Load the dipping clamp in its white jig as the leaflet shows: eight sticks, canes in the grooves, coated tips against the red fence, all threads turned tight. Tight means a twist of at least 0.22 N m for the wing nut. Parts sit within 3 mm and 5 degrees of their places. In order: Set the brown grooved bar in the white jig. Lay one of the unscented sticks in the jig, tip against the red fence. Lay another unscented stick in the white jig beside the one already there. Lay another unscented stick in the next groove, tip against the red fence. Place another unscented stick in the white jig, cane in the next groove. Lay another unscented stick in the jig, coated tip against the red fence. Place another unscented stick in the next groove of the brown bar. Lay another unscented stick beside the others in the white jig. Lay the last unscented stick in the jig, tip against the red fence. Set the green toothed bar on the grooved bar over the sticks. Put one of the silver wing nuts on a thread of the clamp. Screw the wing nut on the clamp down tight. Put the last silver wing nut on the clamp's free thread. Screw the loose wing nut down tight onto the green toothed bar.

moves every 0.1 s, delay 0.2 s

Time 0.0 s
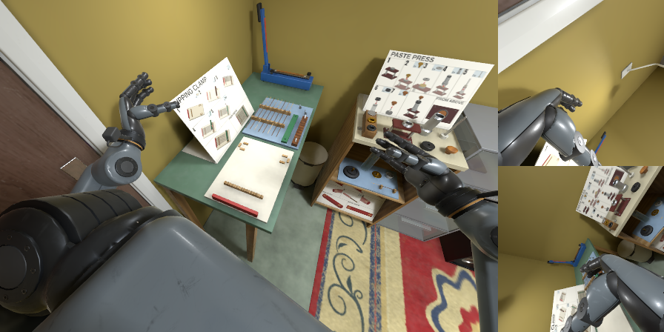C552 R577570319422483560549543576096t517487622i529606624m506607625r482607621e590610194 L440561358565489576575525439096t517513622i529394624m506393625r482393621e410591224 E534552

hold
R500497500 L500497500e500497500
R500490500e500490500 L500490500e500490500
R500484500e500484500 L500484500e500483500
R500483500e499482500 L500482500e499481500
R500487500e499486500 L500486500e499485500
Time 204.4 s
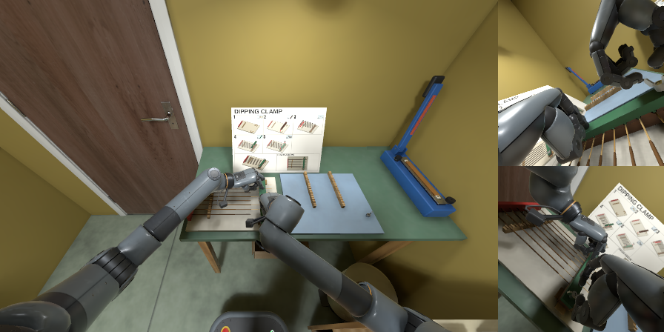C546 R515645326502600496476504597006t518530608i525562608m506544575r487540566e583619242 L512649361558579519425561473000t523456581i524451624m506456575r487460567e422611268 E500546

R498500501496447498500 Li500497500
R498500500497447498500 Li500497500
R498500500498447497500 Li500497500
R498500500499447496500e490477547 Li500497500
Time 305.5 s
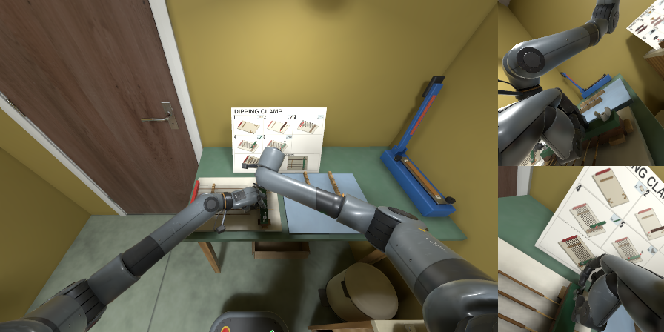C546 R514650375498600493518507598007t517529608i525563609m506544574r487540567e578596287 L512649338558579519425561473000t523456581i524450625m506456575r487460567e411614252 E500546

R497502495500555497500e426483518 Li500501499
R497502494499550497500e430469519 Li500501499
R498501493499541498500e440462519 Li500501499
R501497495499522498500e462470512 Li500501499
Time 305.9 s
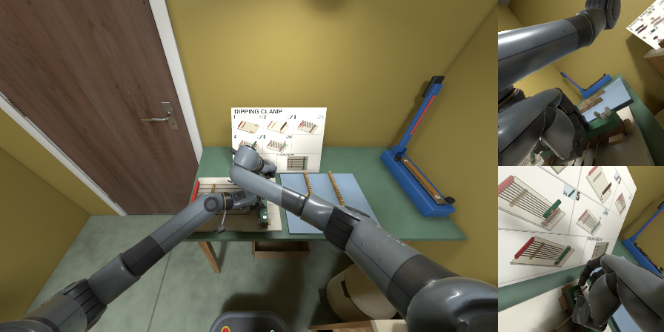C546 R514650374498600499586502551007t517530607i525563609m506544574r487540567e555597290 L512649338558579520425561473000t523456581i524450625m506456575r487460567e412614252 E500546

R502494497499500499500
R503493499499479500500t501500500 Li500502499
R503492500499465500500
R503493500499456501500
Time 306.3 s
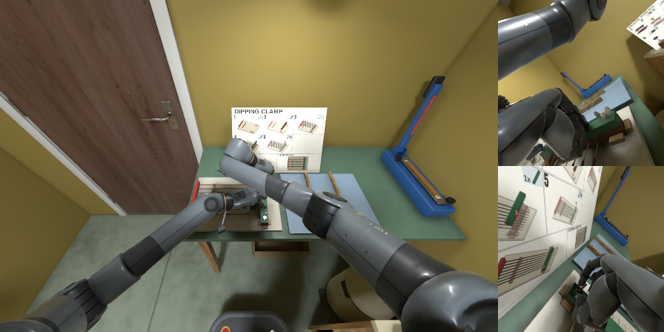C546 R514649373500600500598500519006t517530607i525563609m506544574r487540567e546590294 L513649338558579519425561473000t523456581i524450625m506456575r487460567e412614252 E500546

R502493500499450501500t500499500
R502495501497448502500
R502498502496448502500
R502501502496447502500
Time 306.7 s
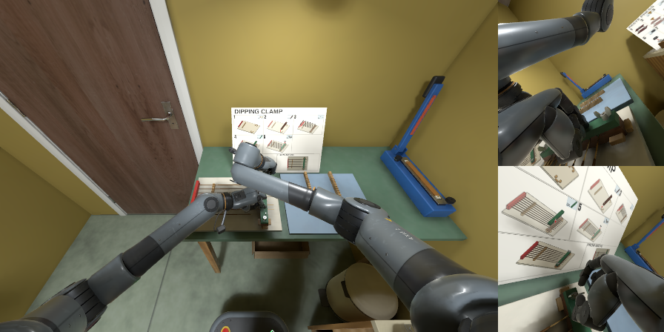C546 R514646374500600499568501573006t518531607i525563609m506544574r487540567e566593292 L512649338558579519425561473000t523456581i524450625m506456575r487460567e412614252 E500546

R501502501495447502500
R500501501495448501500e514478508
R499500501496447500500
R499500501496448499500
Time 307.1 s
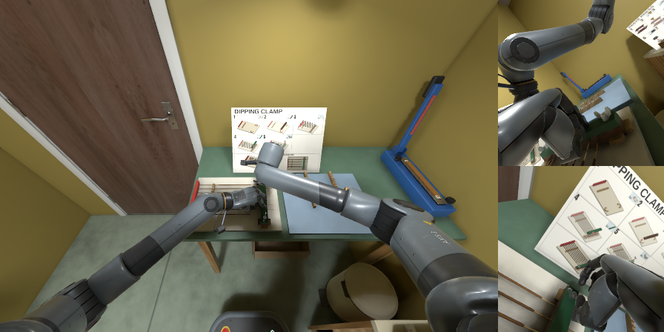C546 R514645374502600492497508600007t518530607i525563609m506544574r487540567e583589289 L512649338558579519425561473000t523456581i524450625m506456575r487460567e412614252 E500546

R499500501496451499500
R498499500496452498500
R497499499497451497500
R497498498498450497500
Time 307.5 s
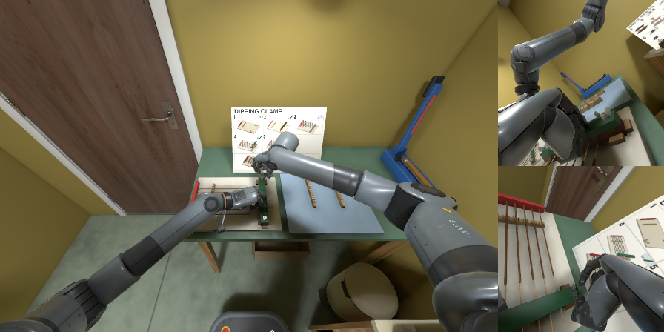C546 R514645375511599490429515569007t518530607i525563609m506544574r487540567e586579293 L512649338558579519425561473000t523456581i524450625m506456575r487460567e412614252 E500546

R497499497499448496500
R494497494500446495500
R491497490501445495500
R491496488501454496500
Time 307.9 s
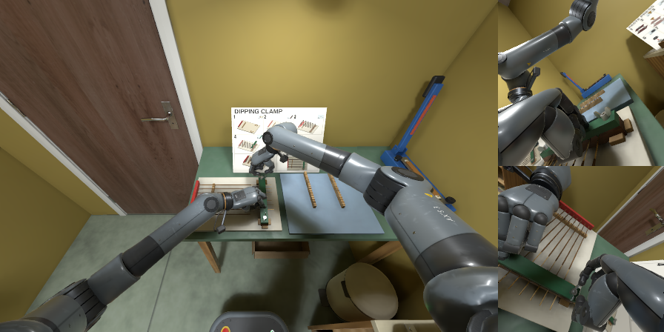C546 R514645376521598501402521502007t518530607i525563609m506544574r487540567e574575300 L512649338558579519425561473000t523456581i524450625m506456575r487460567e412614252 E500546

R491495487501475498500
R492495489
hold
hold
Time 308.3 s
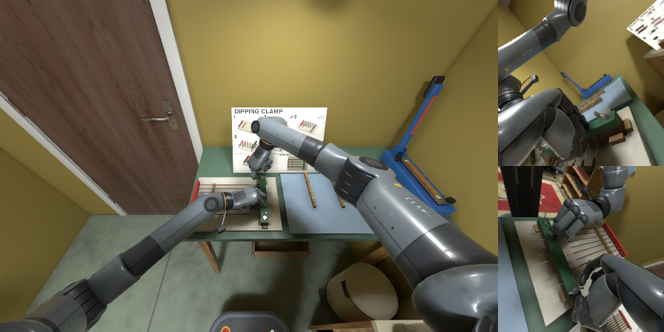C546 R513645375522596515419527448007t518530607i525563609m506544574r487540567e560572303 L513649338558579519425561473000t523456581i524450625m506456575r487460567e412614252 E500546

hold
hold
hold
R494501491500499502500t500501500i500499500
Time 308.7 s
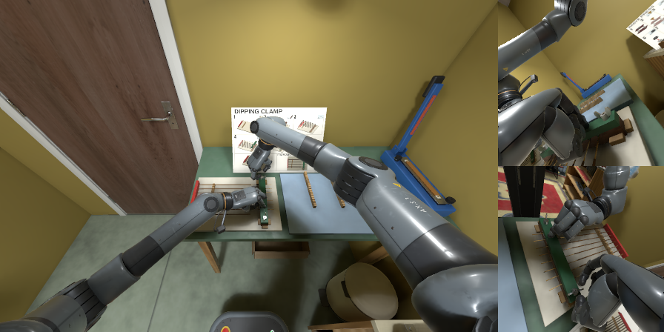C546 R513645375522596515419527448007t518530607i525563609m506544574r487540567e560572303 L512649338558579519425561473000t523456581i524450625m506456575r487460567e412614252 E500546

R495505491499500503500t500504499i500496498m500500499r500500499 Li500501499
R496505492499501503500t500501500i500499499m500500501r500500499 Li500501499
R497503491500501502500t500504499i500496499m500500499r500500498 Li500501499
R498500489500500501500t500499501i500500501m500500501r500500501 Li500501499
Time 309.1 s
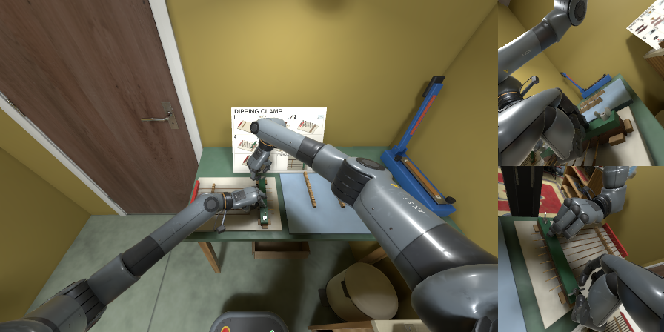C546 R513647375521597513418525449005t518531607i525561609m506544574r487540567e558572303 L512649338558579519425561473000t523456581i524450625m506456575r487460567e412614252 E500546

Rt500502499i500497499m500500499r500500499 Li500501499
Rt499499501i500502501m500500501r500500501 Li500501499
Li500501499
Li500501499
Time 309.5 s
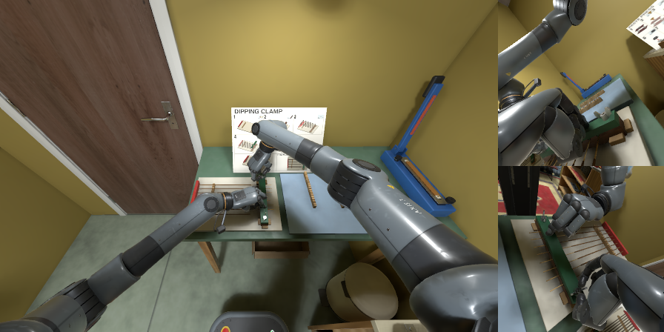C546 R513649375520597511416523450002t518533607i525559608m506544574r487540566e557573303 L512649338558579519425561473000t523456581i524450625m506456575r487460567e412614252 E500546

Rt500499500 Li500501499
R496497492502501500500e477500499 Li500501499
R495498492504505499500 Li500501499
R495501491504508498500 Li500501499
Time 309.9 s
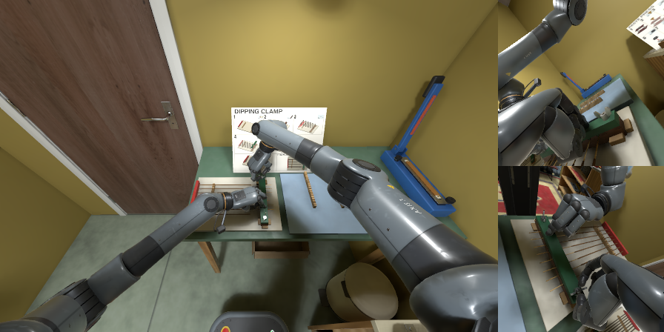C546 R513648376521597512416524451004t517532607i525561609m506544575r487540566e557573303 L512649338558579519425561473000t523456581i524450625m506456575r487460567e412614252 E500546

R497501494503509499500
R496500495502510501500 Li500501499
R497500495501517502500 Li500501499
R500500496500523504500
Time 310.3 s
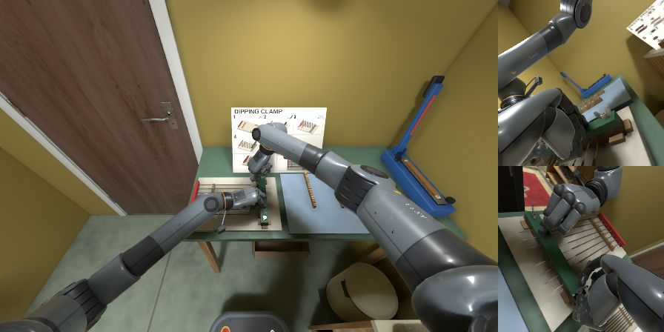C546 R513650376525596512411528464004t517532607i525561609m506544575r487540566e561576302 L512649338558579519425561473000t523456581i524450625m506456575r487460567e412614252 E500546

R503500498500526505500 Li500502499
R503500499500527506500
R502500499500528507500
R502501499501527506500e506505496
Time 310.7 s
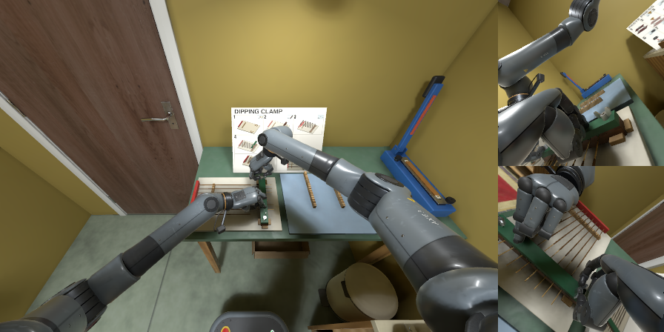C546 R513650375523597503403523497005t517532607i525562609m506544575r487540566e569580299 L512649338558579519425561473000t523456581i524450625m506456575r487460567e412614252 E500546

R503501499501527506500
R503502499501527506500t501500501
R503502499502527505500
R503502499503528504500i500499500
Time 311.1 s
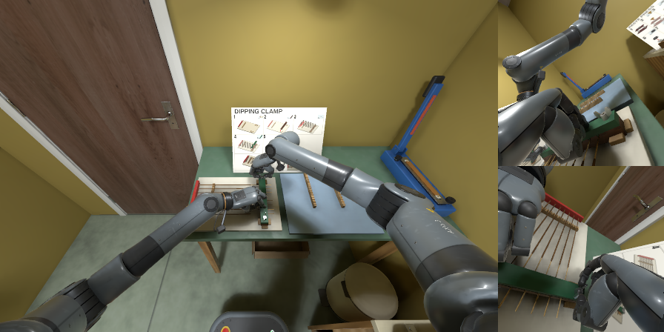C546 R514650375513599496408514537005t517531607i525562609m506544575r487540566e579583294 L512649338558579519425561473000t523456581i524450625m506456575r487460567e412614252 E500546

R503502499504528504500t502501500
R502502499504526504500
R502502499502517503500i500499499
R501502500501506502500
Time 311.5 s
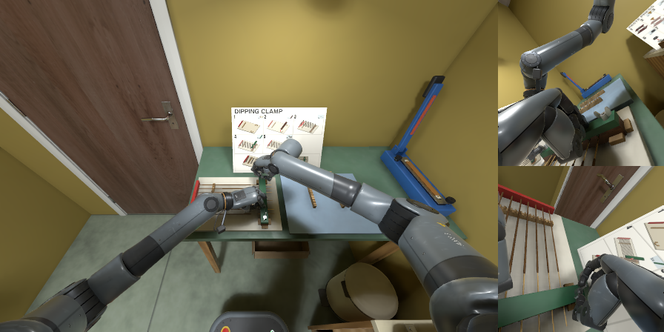C546 R514651375505600497430506571005t517531608i525561609m506544575r487540566e586588288 L512649338558579519425561473000t523456581i524450625m506456575r487460567e412614252 E500546

hold
Rt501501499
R501501500500501499500
R501501500500507500500
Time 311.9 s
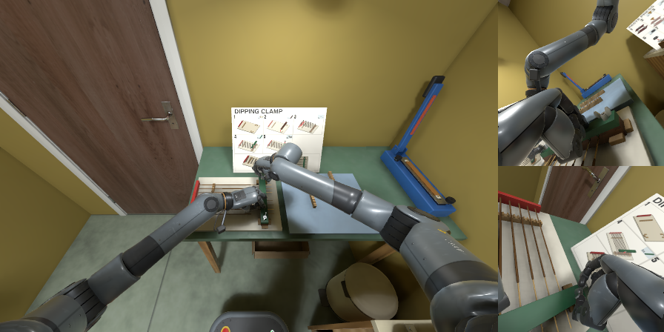C546 R514651375502600498437503578005t517531608i525561609m506544575r487540566e587591285 L512649338558579519425561473000t523456581i524450625m506456575r487460567e412614252 E500546

R501502500500514501500 Li500502499
R502502500501518501500
R502501500502519500500
R502501500501519500500t502502500
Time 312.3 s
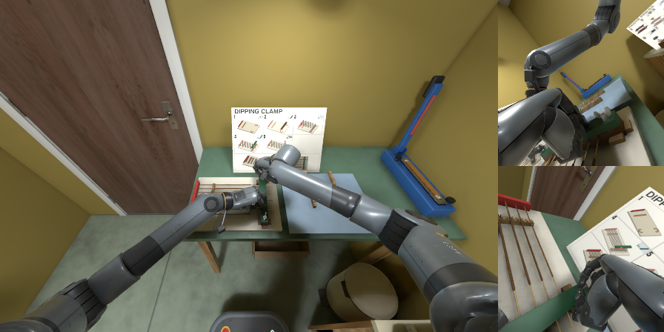C546 R514651375501600498449502586005t517531608i525560609m506544575r487540566e587593284 L512649338558579519425561473000t523456581i524450625m506456575r487460567e412614252 E500546

R501502500500519500500
R501502500500519500500
R502502499499519499500t503503499
R502502499499519499500i500501500e479500509
